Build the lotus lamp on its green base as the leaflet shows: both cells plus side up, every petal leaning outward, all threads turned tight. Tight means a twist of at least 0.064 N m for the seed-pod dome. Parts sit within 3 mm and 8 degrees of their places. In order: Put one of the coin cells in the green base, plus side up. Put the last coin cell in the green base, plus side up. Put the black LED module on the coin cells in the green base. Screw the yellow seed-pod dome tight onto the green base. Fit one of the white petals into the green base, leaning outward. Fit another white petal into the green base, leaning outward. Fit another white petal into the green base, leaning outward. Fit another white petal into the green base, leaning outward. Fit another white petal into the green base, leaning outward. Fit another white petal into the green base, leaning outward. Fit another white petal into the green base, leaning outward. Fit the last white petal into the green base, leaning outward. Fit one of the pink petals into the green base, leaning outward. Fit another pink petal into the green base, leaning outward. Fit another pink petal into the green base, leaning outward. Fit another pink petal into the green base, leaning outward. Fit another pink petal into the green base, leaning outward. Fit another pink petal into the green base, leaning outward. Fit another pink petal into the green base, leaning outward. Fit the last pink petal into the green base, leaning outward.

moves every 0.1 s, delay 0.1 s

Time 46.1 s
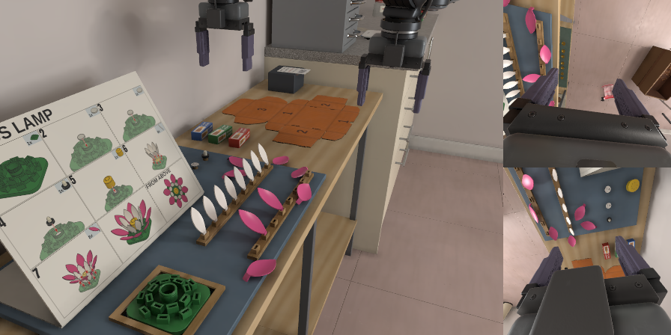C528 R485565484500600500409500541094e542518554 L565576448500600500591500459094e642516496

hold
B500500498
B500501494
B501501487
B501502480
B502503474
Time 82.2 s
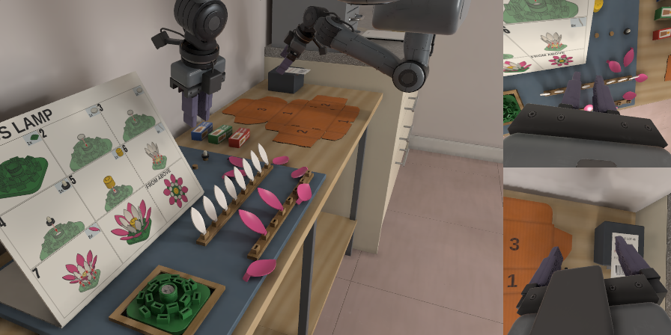C528 R526603641452579539520467592094e621594576 L471584451488596527566488574024e533509383

L506505552498491499500
L507513551497489496500
L507520549496486494500
L505525546495484493500e441503547
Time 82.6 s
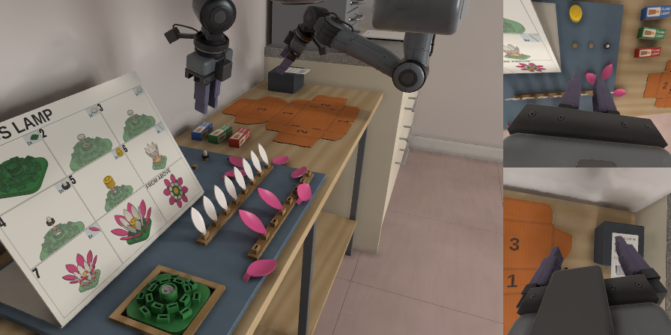C528 R526603641452579539520467592094e621594576 L474586476487597522553488584024e514510392

L503530542494480492500e446503553
L500533538494476492500e454507555
L498539533495472491500
L494541527495468492500
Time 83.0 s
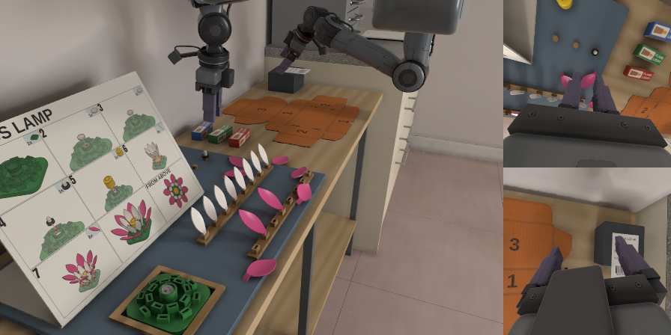C528 R526603641452579539520467592094e621594576 L475600494494599510522492597024e491512415

L490540518495467494500
L487537510496468497500
L489528503497475498500
L492518501498484499500
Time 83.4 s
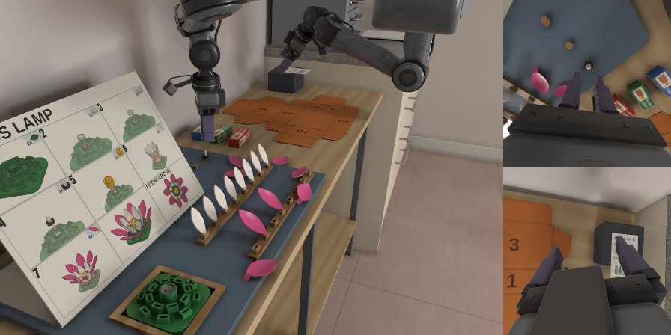C528 R526603641452579539520466592094e621594576 L471617501499600501474499597024e482520432

L495508501499492500500
hold
hold
hold
L500507500
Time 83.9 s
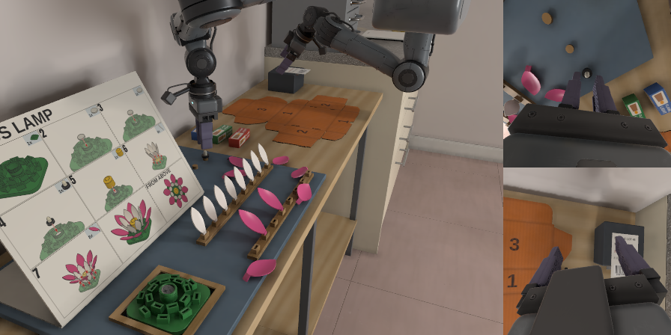C528 R526603641452579539520467592094e621594576 L469621501500600500464500593024e481523436

L500514500
L501514499
L500511499
hold
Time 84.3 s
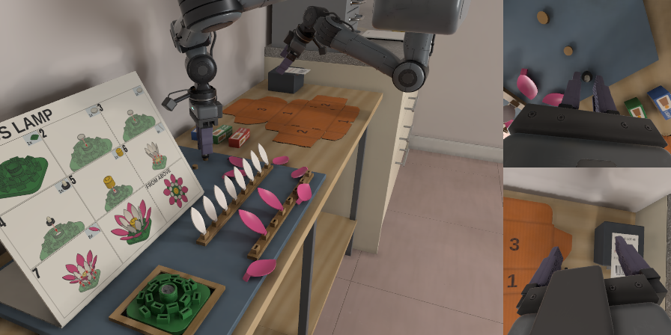C528 R526603641452579539520467592094e621594576 L469625501500600500464500593024e482525436

L500501500
L500500500
L500500500500500500476
hold
hold
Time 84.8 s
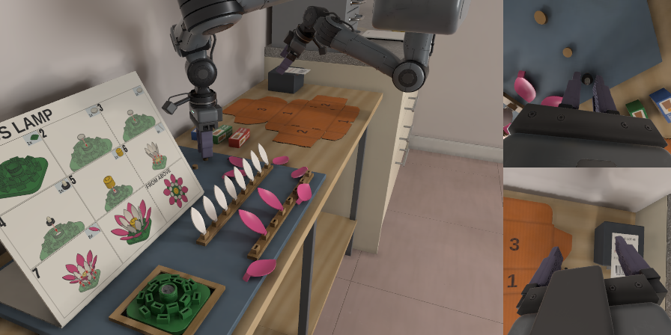C528 R526603641452579539520467592094e621594576 L469626501500600500464500593024e482526436

hold
hold
hold
L500498500
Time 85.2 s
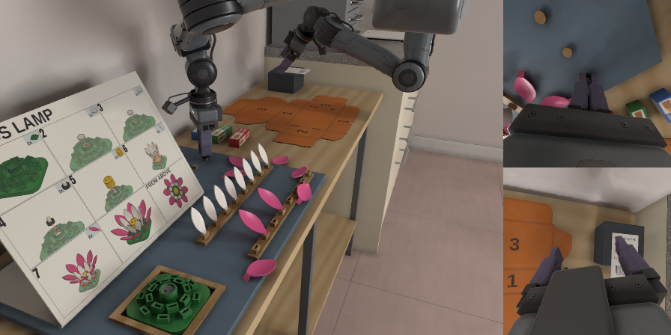C528 R526603641452579539520467592094e621594576 L469626501500600500464500593008e482526436

L500495500
L501491500e499492498
L502487499
L508485498
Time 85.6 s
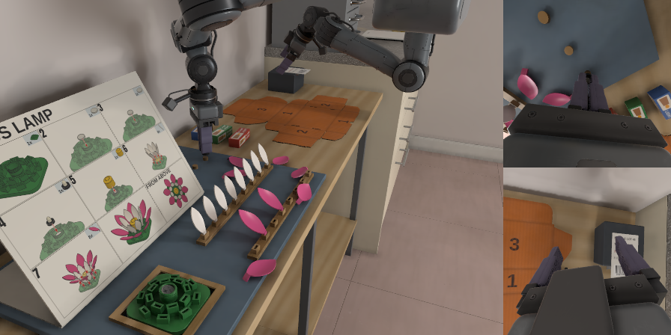C528 R526603641452579539520467592094e621594576 L469624501500600500464500593008e481524436

L519486497
L529486492
L535483486
L534482475
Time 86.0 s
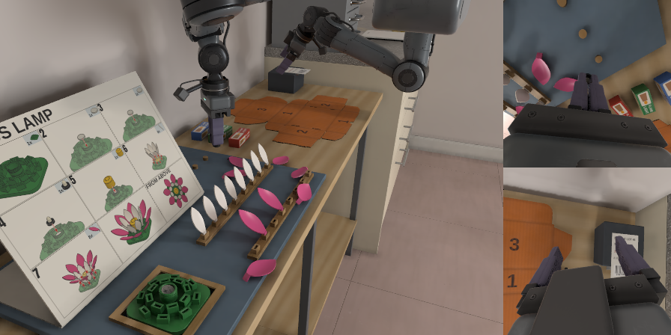C528 R526603641452579539520467592094e621594576 L479617499499600500464500593008e483522432

L528483465
L518485457
L510487452
L503490449
